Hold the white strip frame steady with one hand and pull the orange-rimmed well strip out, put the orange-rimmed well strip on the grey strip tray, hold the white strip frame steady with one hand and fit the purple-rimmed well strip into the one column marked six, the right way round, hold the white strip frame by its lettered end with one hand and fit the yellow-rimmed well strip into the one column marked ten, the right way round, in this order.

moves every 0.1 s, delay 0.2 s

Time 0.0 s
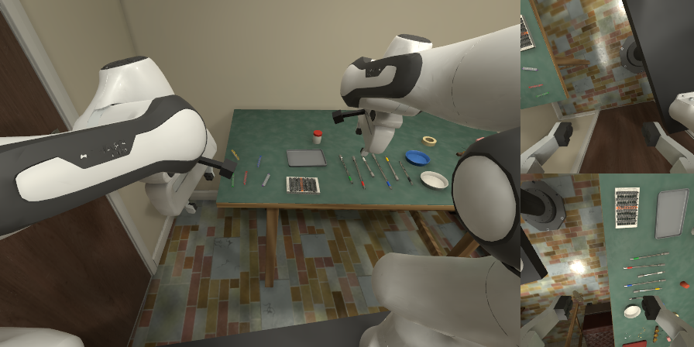C541 R572606405490599512510489599080e567531282 L466601348524597503474510404080e411538235

hold
R499501501500500501500 L502501503500500499500
R497503503500500502500 L505503507499499498460
R494505506500499504500 L512506516498498496460
R491507507500499506500 L519509524498497494460
R488512511499499508500 L526514534497496491500
R484516514499498511500 L531516541496496488500
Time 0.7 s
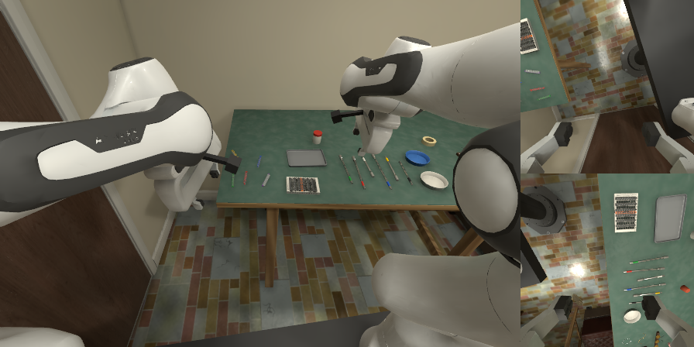C541 R570608407486598512509489599080e568531284 L470603353528596502476509403080e412536240

R481520517500498514500 L534518546496495487471
R478522518500498516500 L535518546497494487500
R477524519499498516500 L536518546498494487500
R477528520499498516500 L535519547498495486500
R478528520500499516500 L536519546498494486500
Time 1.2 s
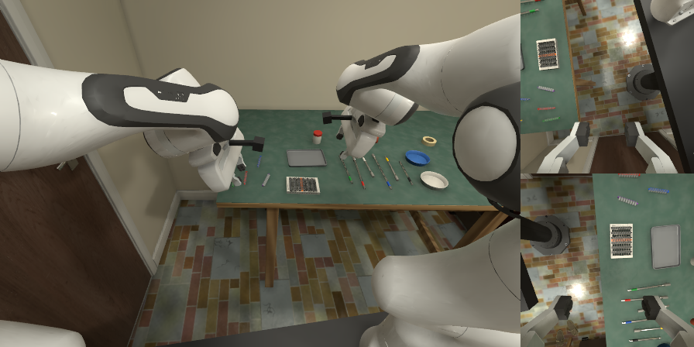C541 R560618416463592510508493599080e573530297 L488612376547588499487506401040e413530272

R478529519499499516500 L535520546498494486500
R480530517499499515500 L535522545498493486500
R481532516500499514500 L534524545499492487500
R482533515500499513500 L534527542500492487500
R484535515499500512500 L532531542500491488500
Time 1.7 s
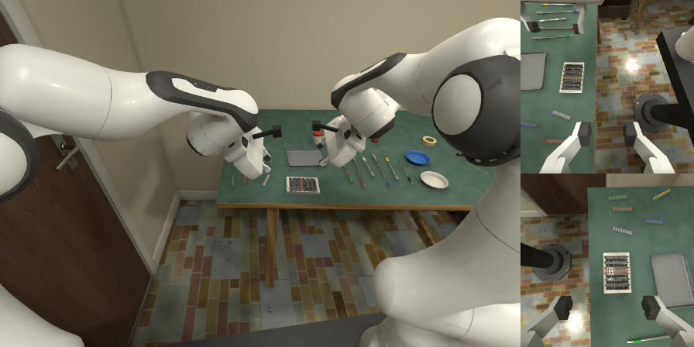C541 R548634426438578506507497600080e580533318 L507623402567574501499502400037e414539307

R486536512499500510500 L529537539500489489500
R488536510500500509500 L528540536501488490500
R490535508500500507500 L525546530501487492500
R494533506500500505500 L520550526501486494500
R496527503500500503500 L514550517501487497500
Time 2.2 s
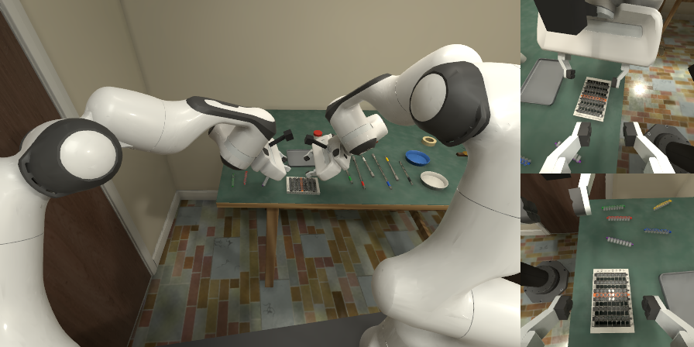C541 R540654433424565505506500600080e584542339 L523642423579560514518500402037e421561332

R498521502 L508545511501488499500
R499514500500500501500 L505533505501491500500
R499510500 L502522502500494500500
R500506500 L501511500500497500500
hold
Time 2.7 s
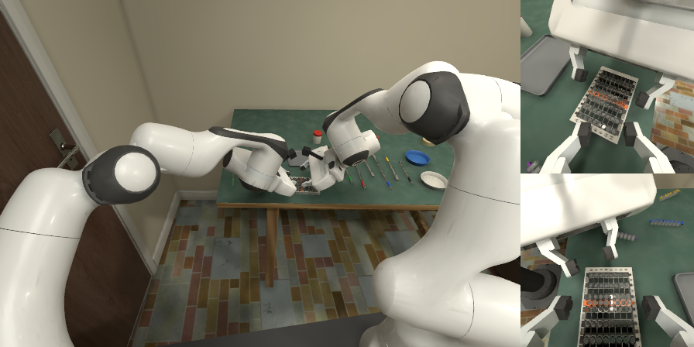C541 R538666434421561504505500600080e587550349 L528665430576557530537500407037e428583342

hold
hold
hold
L501500500
hold
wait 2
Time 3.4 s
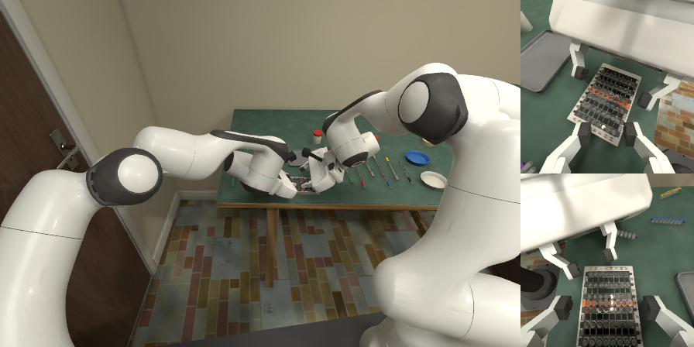C541 R538667434421561504505500600080e587551350 L528667430576557532539500408037e429586342

R500506500 L500506501500499500500
R500512501 L501511501
R500515502 L502515501
R501513501 L502512502
R501507501 L501510501
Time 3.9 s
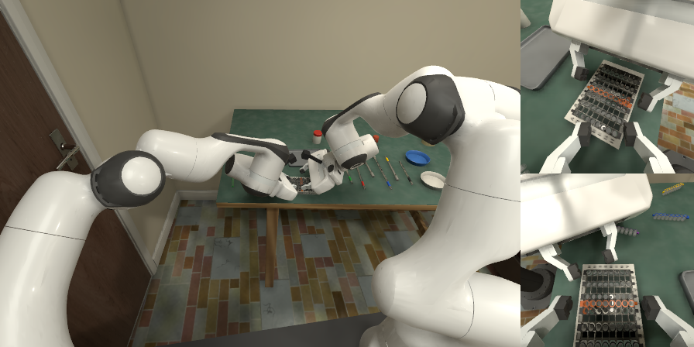C541 R538670434421562504505500600080e587552351 L529670431575558532539500408037e429588343

R500503500 L500506500
L500505500
L500505501
L500505500
hold
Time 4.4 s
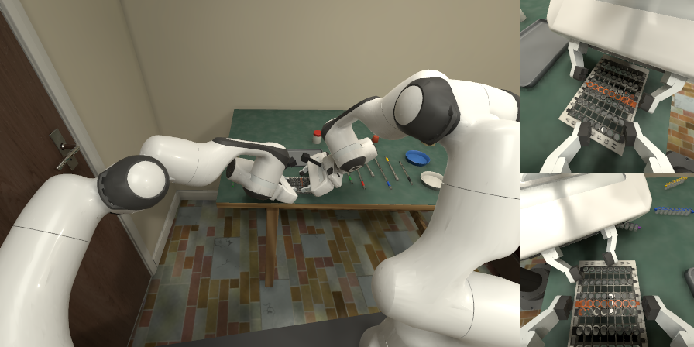C541 R538673435421561504505500600080e588555353 L529674431575557532539500408036e430592344

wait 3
R500502501
R501503501
R501504501
R500503500
R500503500
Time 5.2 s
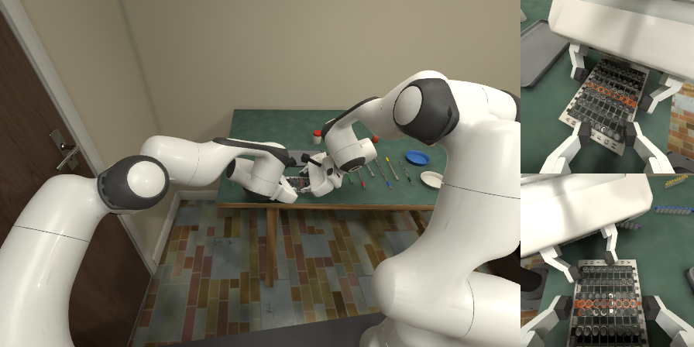C541 R539674435421562504505500600080e588555354 L529674431575557532539500408036e430592344

hold
hold
R500501500500500500478
hold
hold
hold
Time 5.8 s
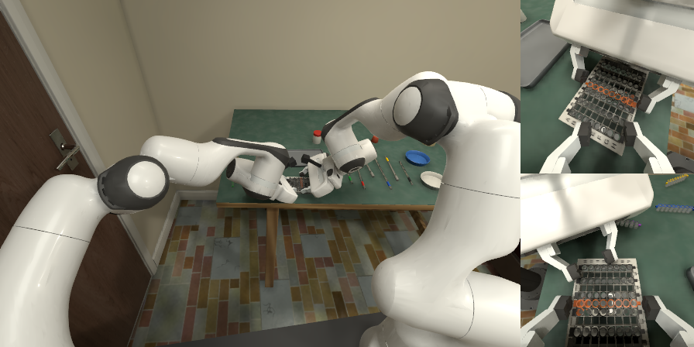C541 R539674435421561504505500600080e588556354 L529674431575557532539500408036e430592344

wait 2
R500500500502500500500
R500499499503500500500
R500498499505500499500
R499498499505499499500
R499498500
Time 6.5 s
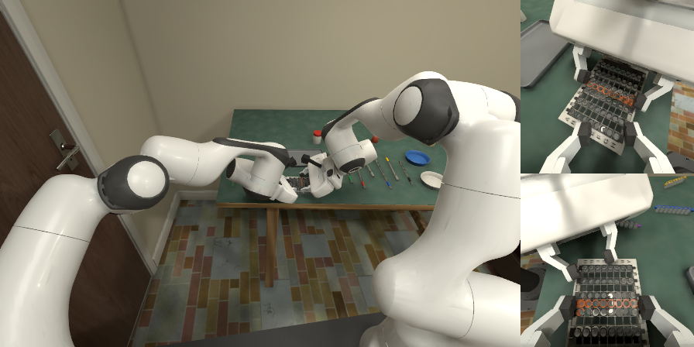C541 R539674435421561505506498600070e588555354 L530674431576557532539500408037e430592344

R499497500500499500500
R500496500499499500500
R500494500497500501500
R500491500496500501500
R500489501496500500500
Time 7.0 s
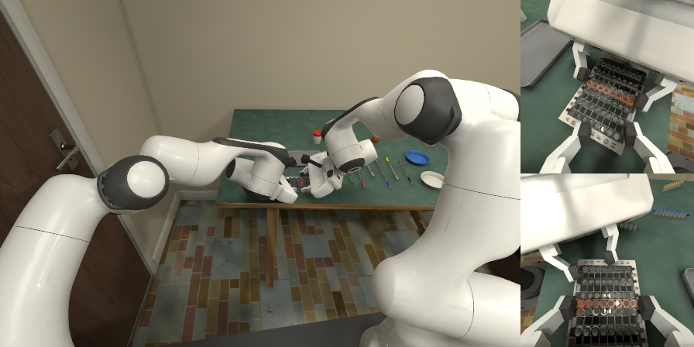C541 R539673435422562507505495600070e588554353 L529674431576557532539500408037e430592344

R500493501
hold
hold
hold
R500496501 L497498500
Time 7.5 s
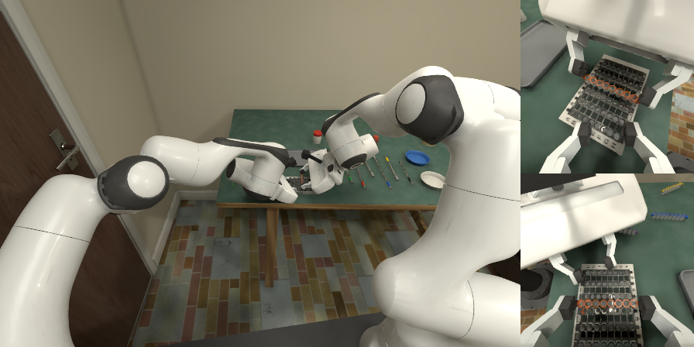C541 R538669435422562504505500600071e587553352 L529674431575557532539500408037e430592344

R501490503500501500500 L493490501
R503483511500505500500 L483483506
R506481522500509500500 L471481511
R509484536500514500500 L457485515
R512489546500520500500e503508508 L448487518
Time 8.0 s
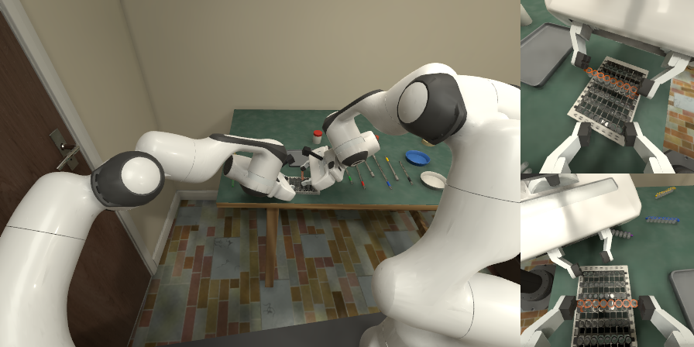C541 R539665437422562507509500600070e587551350 L526670432575557532539500408037e427588344

R515495552500523500500 L444490520
R516499553501524500500 L443493519
R514504553501523500500 L443495519
R513509550501522500500 L443496520
R511516540501518500500 L443496520e472495499
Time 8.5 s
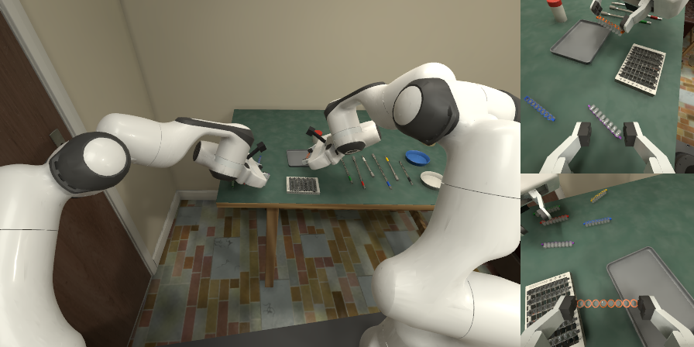C541 R546660462429562534544501590070e587556355 L499664442575557533540500408037e411578344

R508520527501513500500 L445497519
R504518515501508500500 L451498517
R502513506 L462498513
R501507501 L473499509
L484500506
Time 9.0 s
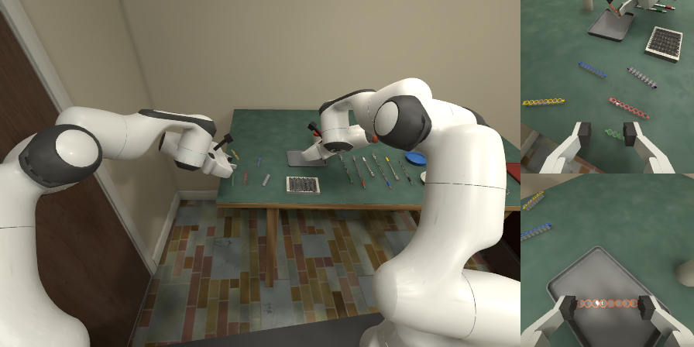C541 R551667481441562553567501574070e585569364 L469662452575558532539500408037e398575343

L494501502
hold
R499500500 L500500500
hold
L500500500
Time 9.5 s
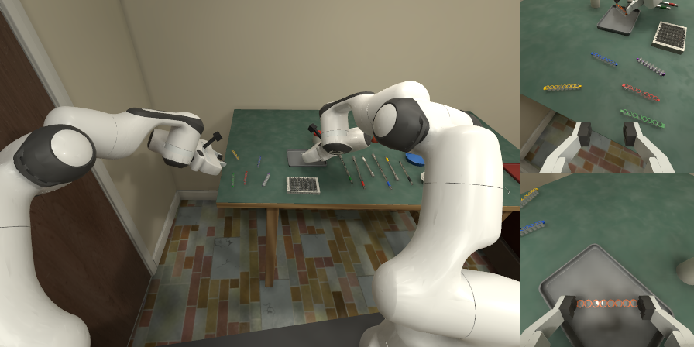C541 R551669481442561553568500574070e585570365 L460662455575557532539500408037e395576343

hold
R500502500
R500506500
R500509500
R500509500
R500506500
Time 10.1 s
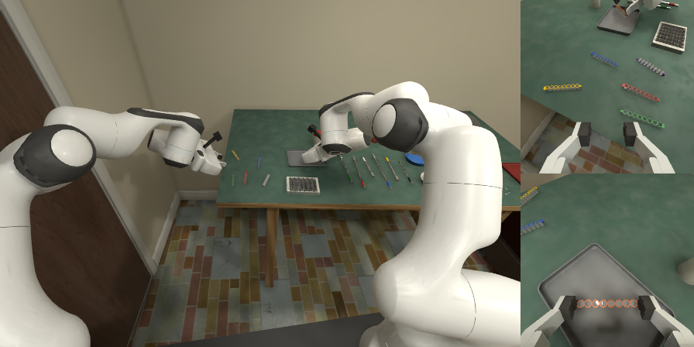C541 R551670481442562553568500574070e585571366 L460662455575558532539500408037e395576343

R500505500
R500503500
hold
R500500500500500500510
R500500500500500500504
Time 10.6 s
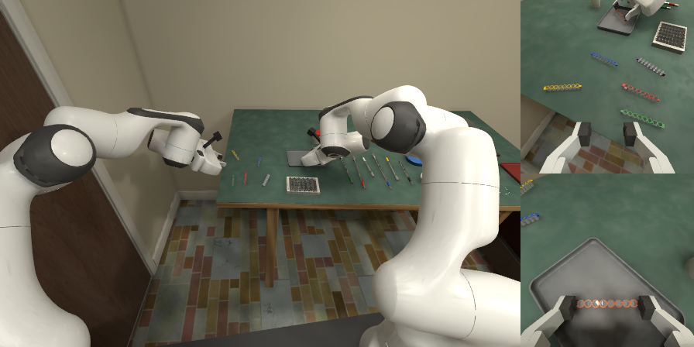C541 R551674481442562553568500574070e586573367 L460662455575558532539500408037e395576343

hold
hold
hold
hold
hold
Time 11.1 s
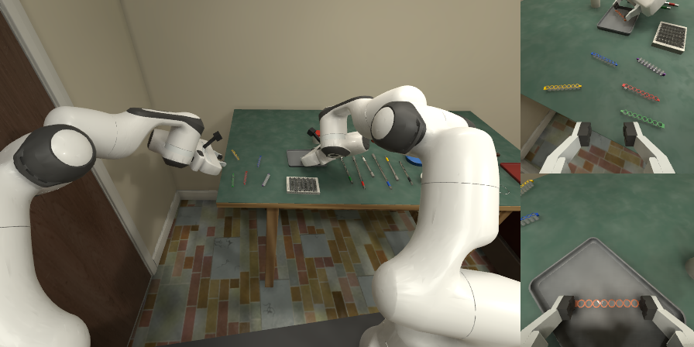C541 R551674481442561553568500573074e586573367 L460662455575558532539500408037e395576343

R499495500
R498489499499500499500
R491480494497498495500
R482477488493496492500
R469478480488493486500
R460484472484491480500
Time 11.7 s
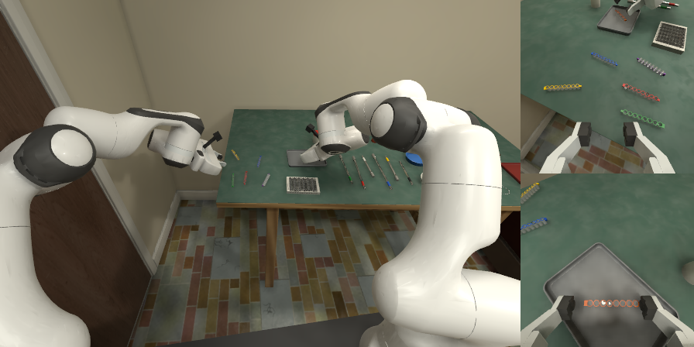C541 R548668479444566550566500575074e583569365 L460662455575557532539500408037e395576343

R452490468483490477500
R453496467484490476500
R460502470486491477500
R465503474489492479500e454503484
R468506476490492480500e441513480
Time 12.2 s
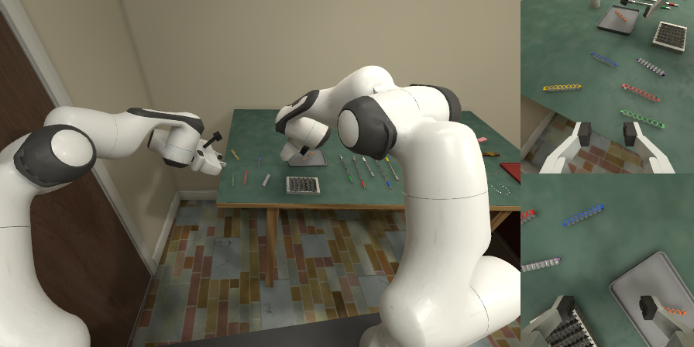C541 R528662465464591522554501584074e562558354 L460662455575557532539500408037e395576343

R464508474490491480500e431524475 L500500500
R464508474490492479500e430535472
R465511476492492480500e440542475
R469516480494493482500e453544481
R480519486496495488500e470536489
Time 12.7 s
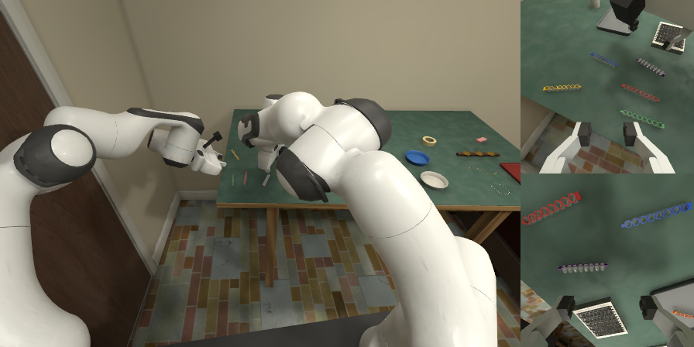C541 R508665450503600498540501592074e531568343 L461662455575557532539500408037e395576343

R490517493498497494500e486522496 L501500500
R498510498e495510500
R500504499499500499500
L499500500
R500501500
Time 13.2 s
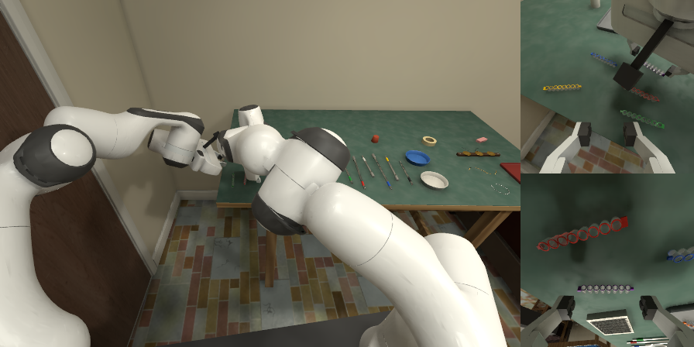C541 R501673445518598494534500594074e517582337 L461662454575557532539500408037e395576343

R500501500
hold
hold
R500501501
R499505500
R498509500
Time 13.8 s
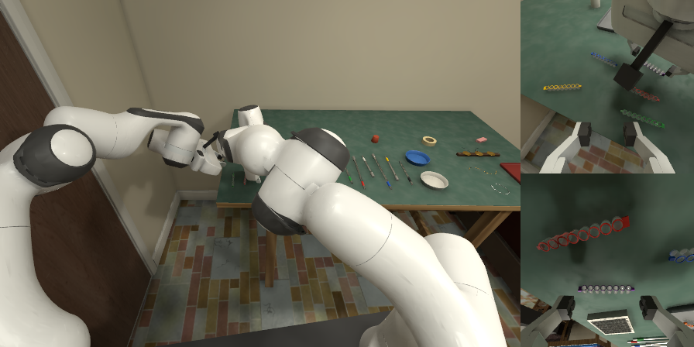C541 R501673445518598493534500594074e517583338 L460662455575558532539500408037e395576343

R498511500500501500500e496509500
R499511500
R499507499
R500502500
hold
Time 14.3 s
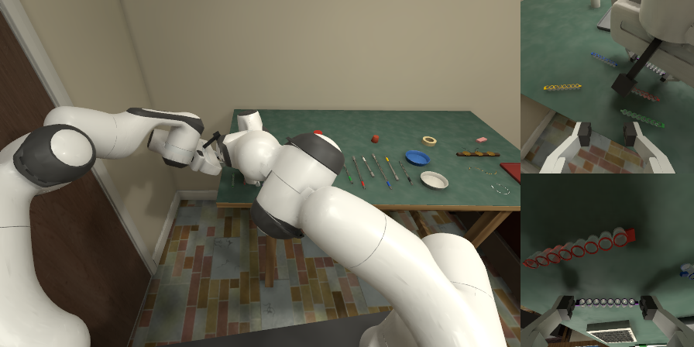C541 R500678445518598493535500594074e516586338 L460662455575558532539500408037e395575343

hold
R500501500
R500502500
R501502499
R502502499
hold
R501500500
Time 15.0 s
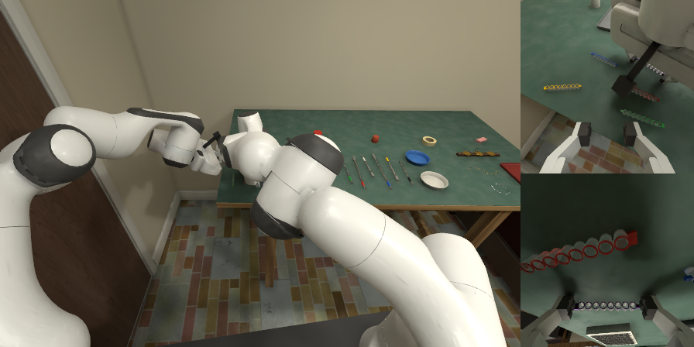C541 R500678445518598493535500594074e516586338 L460662454575558532539500408037e395575343

R502500499
R502500499
R501500499
R502500500
R502500500
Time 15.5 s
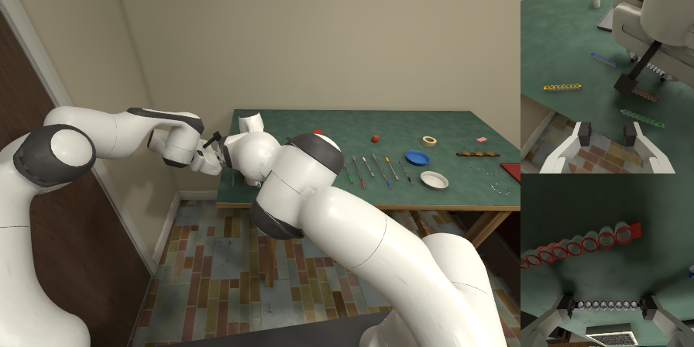C541 R501679444518598493535500594074e516586338 L460662455575557532539500408037e395575343

hold
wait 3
R500500500500500500493
hold
hold
hold
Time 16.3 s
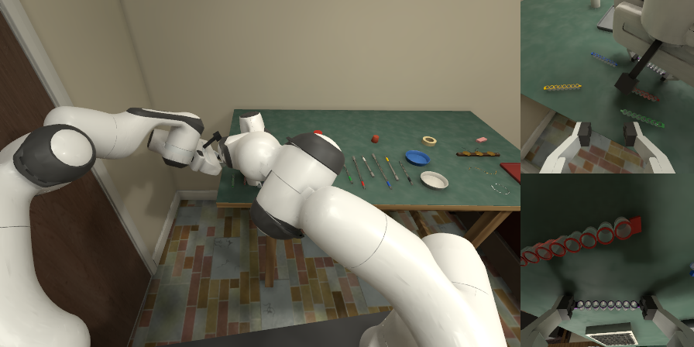C541 R502679444518598493535500594074e516586338 L460662454575558532539500408037e395575343

R500500500500500500493
hold
hold
R500500500500500500504
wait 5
R500495500501500501500
R500488500501499503500
R497480500504497509500
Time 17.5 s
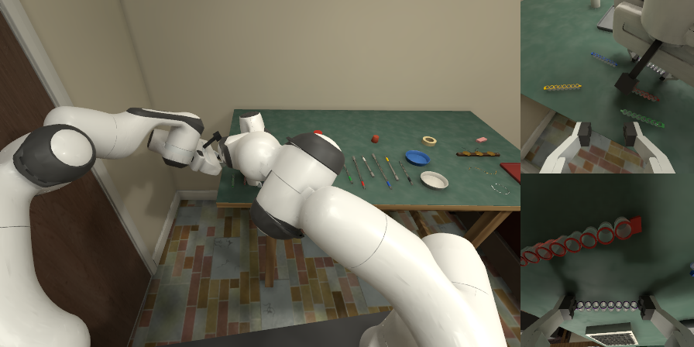C541 R502679444518598493535500594071e516586338 L460662454575558532539500408037e395575343

R493476500506496517500
R491479500508494526500
R490486501509492532500e524465501
R490493501508492535500e528472509
R489496501507492536500e530480517 L500500500
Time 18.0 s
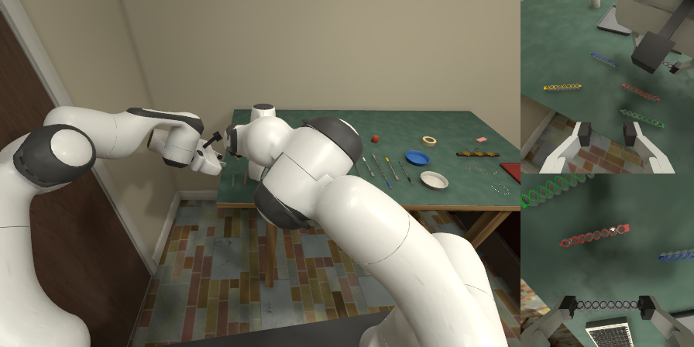C541 R499669444492600502528500596071e521572334 L460662455575557532539500408037e395575343

R491500501506492537500e530489522
R490503501505492536500e527499526
R491508501503493532500e521508527
R493511502502494526500e515515525
R497513501501496517500
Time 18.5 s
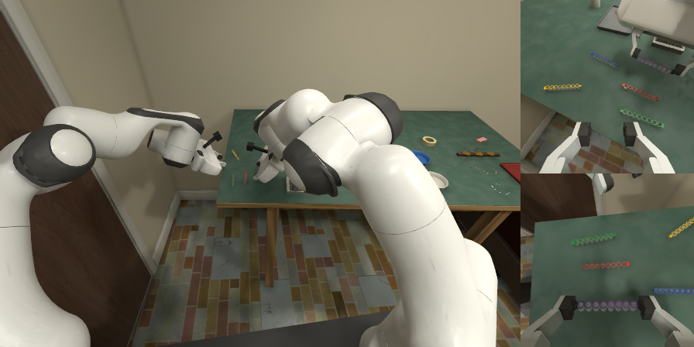C541 R494667444437577509513500599071e535563343 L460662454575558532539500408037e394575343

R499512500500499509500
R499507500
hold
L500500500
hold
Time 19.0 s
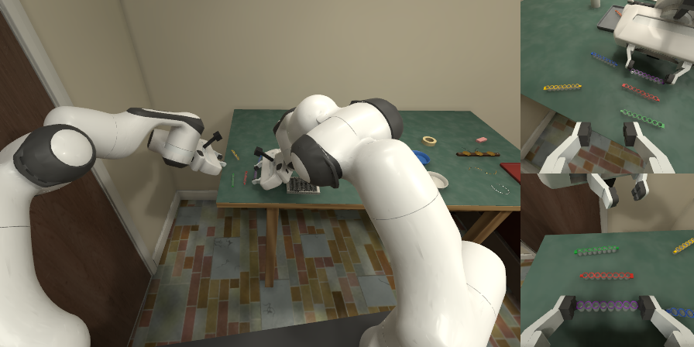C541 R491673445414551505506500600071e540569352 L460662455575558532539500408037e395575343

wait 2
R500503499
R501505499
hold
R500501500500499500510
R499500500500499500504
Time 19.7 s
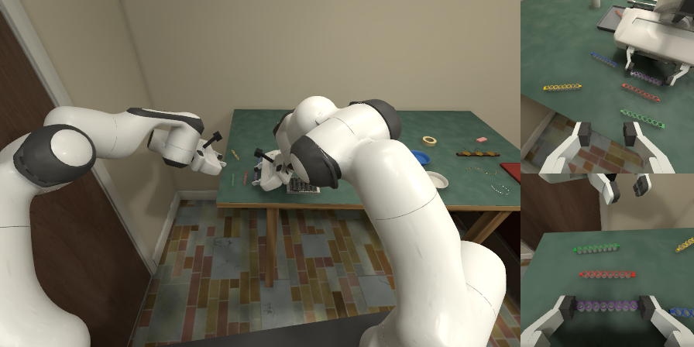C541 R492675445414551505506500600071e539570352 L460662455575558532539500408037e395576343

R500501500
hold
hold
hold
hold
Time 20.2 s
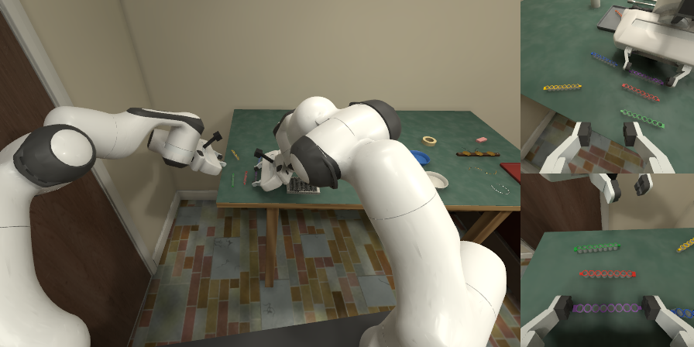C541 R491675445414551504505500600078e539570352 L460662455575558532539500408037e395576343

hold
R501499500500500496500
R502498500500500493500
R502498499500500492500
R503499500500500493500
R502499500500500495500
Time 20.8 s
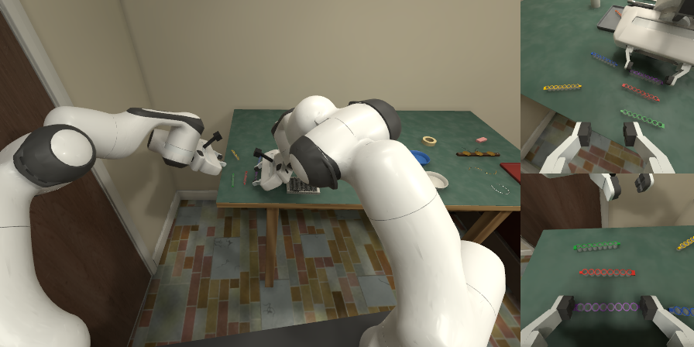C541 R492674445417556504505500600075e539569351 L460662455575557532539500408037e395576343

hold
hold
hold
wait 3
R500502501
R499503501
